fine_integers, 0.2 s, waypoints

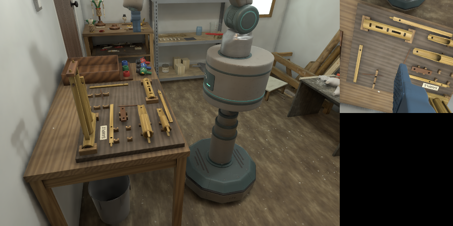R 536 56 1121, 0 0 -100, 0 100 0, 90. Base. Camera 602 1040 1356, -18 -81 -56, -98 20 2
53603,5620,112071,5,-31384,42,9000,0,0,0

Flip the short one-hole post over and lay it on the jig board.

53505,5618,112121,5,-31391,9,9000,1482,1674,3
